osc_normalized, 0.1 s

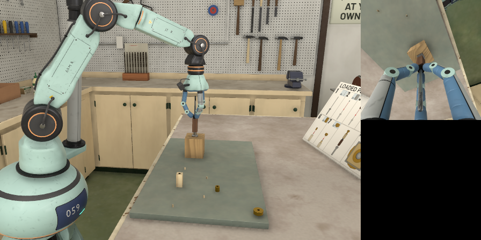R 371 347 1102, 0 -2 -100, -69 72 -2, 12, tips 0 -14 146, 12 7 147, -12 7 146. Base. Camera 753 -739 1397, -36 89 -27, 93 38 0

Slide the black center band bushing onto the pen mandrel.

[0.000, 0.000, 0.000, 0.000, 0.000, 0.000, 0.69, 0.000, -0.031, 0.001, 0.028, 0.018, 0.002, -0.028, 0.014, 0.002, 0.000, 0.000, 0.000]
